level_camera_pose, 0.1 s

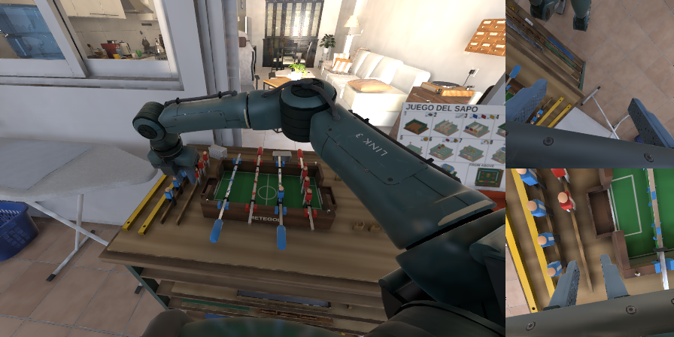R -196 356 408, 3 97 25, 99 0 -12, 30. L -303 89 47, 0 100 0, -93 0 -38, 110. Base. Head -22 38. Camera 483, 0 61 79, 100 0 0
R451589352503597525599500488030 L424522262500600500407500462110 B500500500 E500500

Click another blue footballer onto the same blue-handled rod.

R439591353503597525599500489030 E501500
